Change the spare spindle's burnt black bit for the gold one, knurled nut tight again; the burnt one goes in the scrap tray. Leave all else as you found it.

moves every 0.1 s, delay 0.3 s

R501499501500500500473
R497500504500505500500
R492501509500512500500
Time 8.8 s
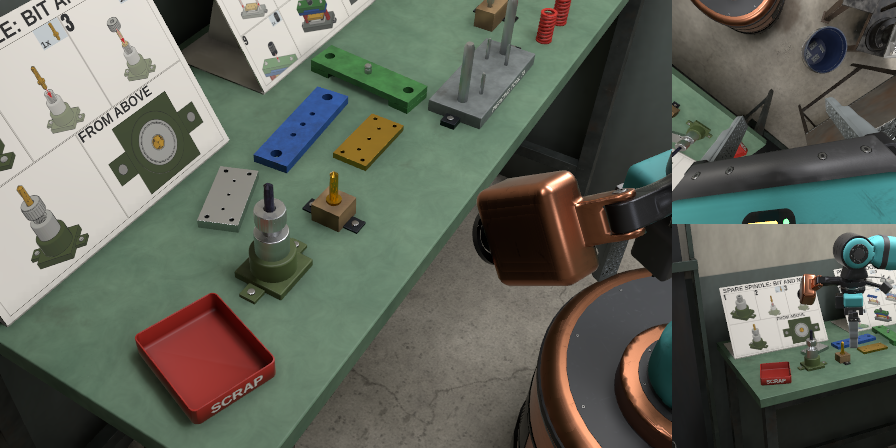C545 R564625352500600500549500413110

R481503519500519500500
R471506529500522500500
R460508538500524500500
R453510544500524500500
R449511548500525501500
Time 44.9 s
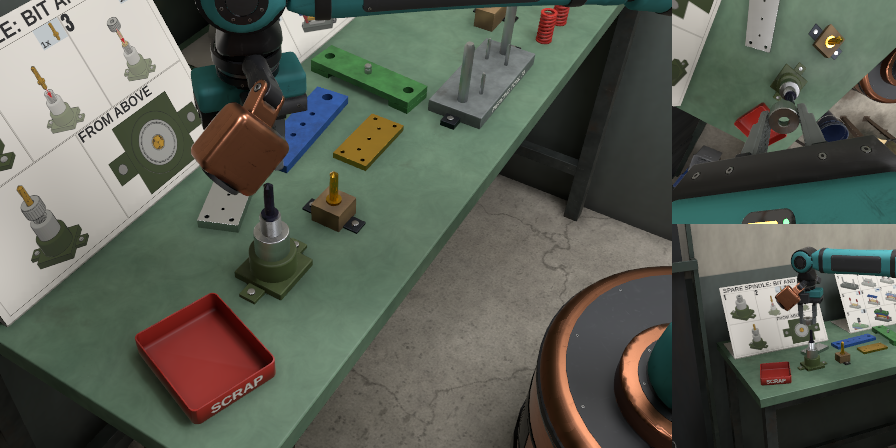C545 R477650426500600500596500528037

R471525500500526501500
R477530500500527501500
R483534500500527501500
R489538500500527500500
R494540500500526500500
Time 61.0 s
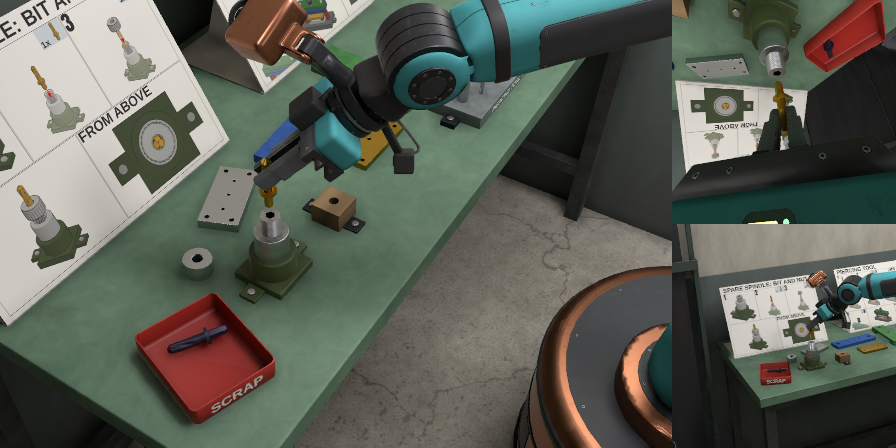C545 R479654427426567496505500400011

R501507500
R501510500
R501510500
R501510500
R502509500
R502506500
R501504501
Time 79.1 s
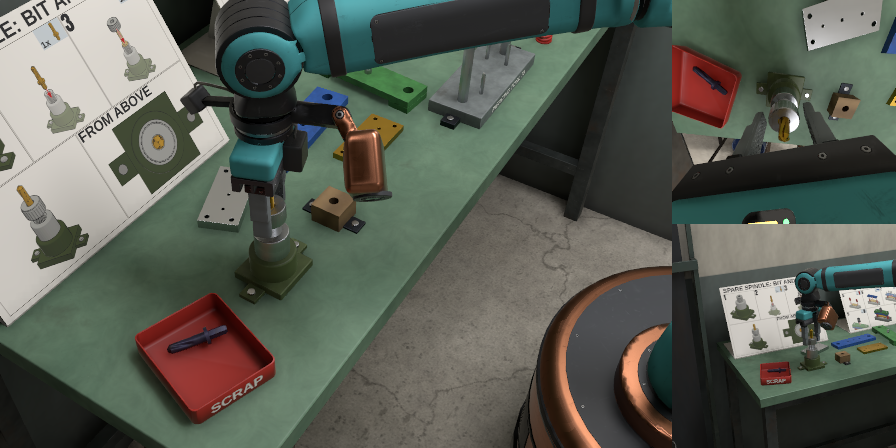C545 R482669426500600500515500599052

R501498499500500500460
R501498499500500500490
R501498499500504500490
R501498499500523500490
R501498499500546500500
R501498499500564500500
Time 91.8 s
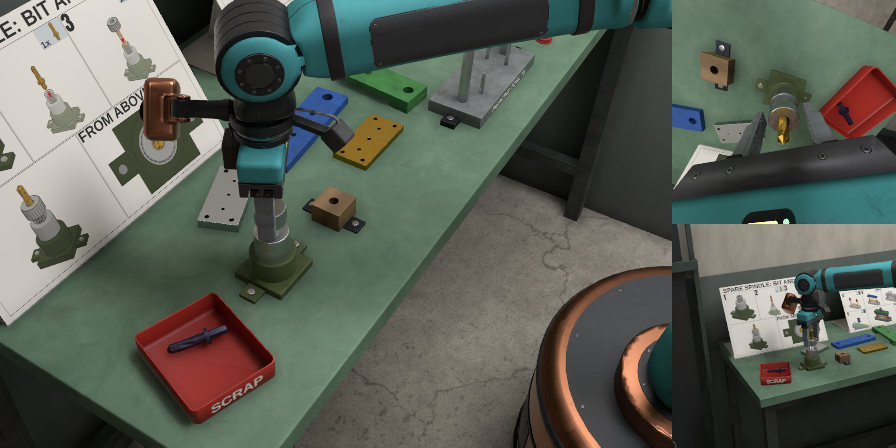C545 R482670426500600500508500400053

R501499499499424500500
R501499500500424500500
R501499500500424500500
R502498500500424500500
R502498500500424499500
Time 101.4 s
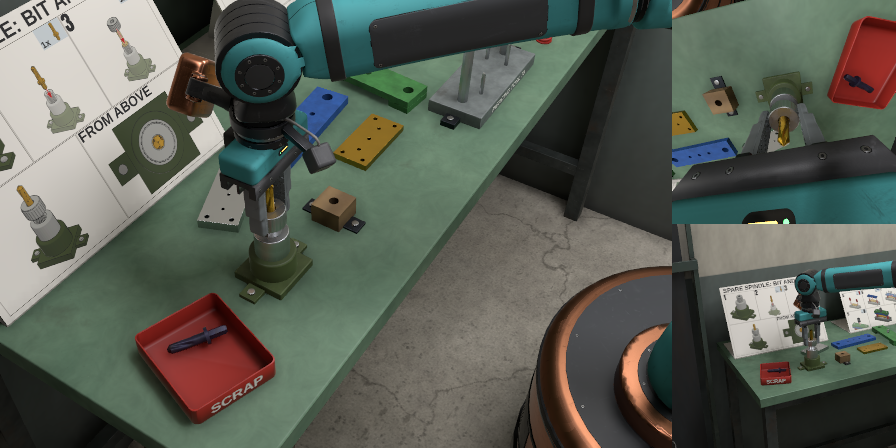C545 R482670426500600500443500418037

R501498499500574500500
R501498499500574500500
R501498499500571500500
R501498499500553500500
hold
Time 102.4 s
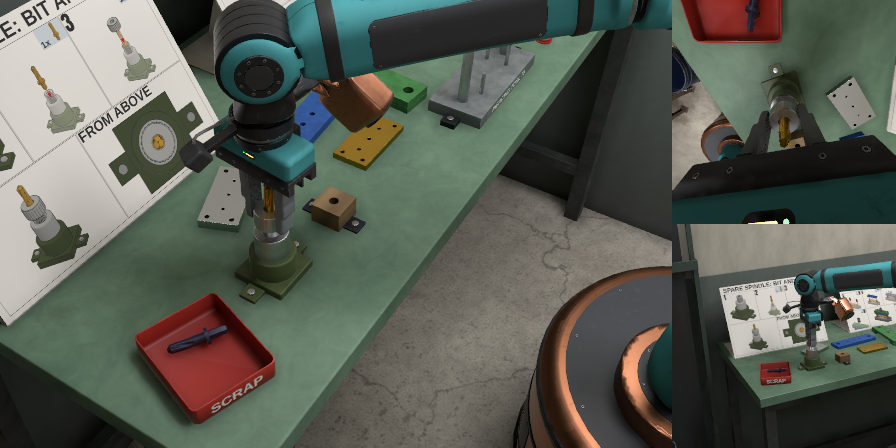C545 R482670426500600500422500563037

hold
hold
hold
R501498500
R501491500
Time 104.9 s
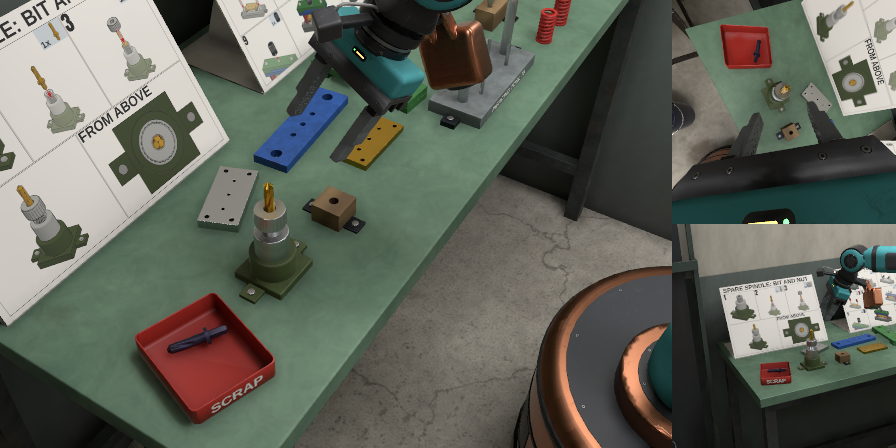C545 R495639428450586494433467567062

R501500501
hold
hold
hold
hold
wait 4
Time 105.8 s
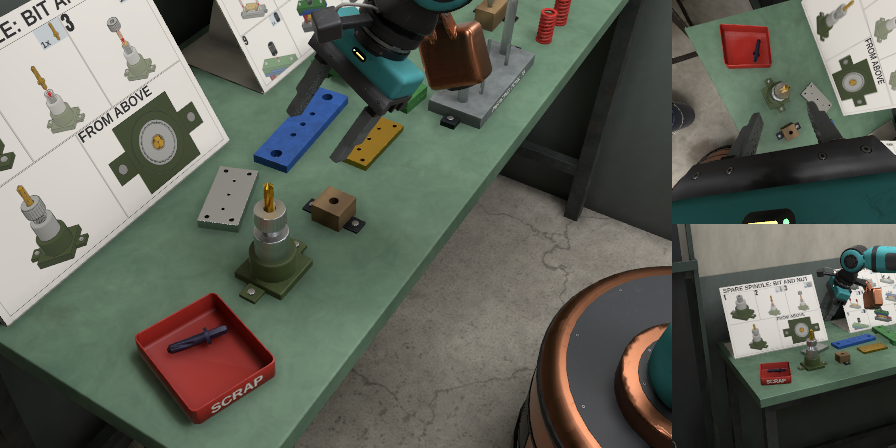C545 R495640428450586494433467567062

hold
hold
hold
hold
hold
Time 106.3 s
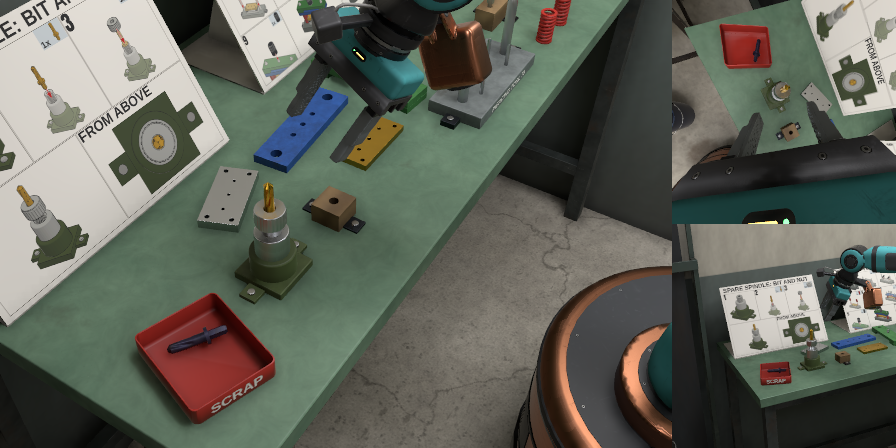C545 R495640428450587494433467567062

done
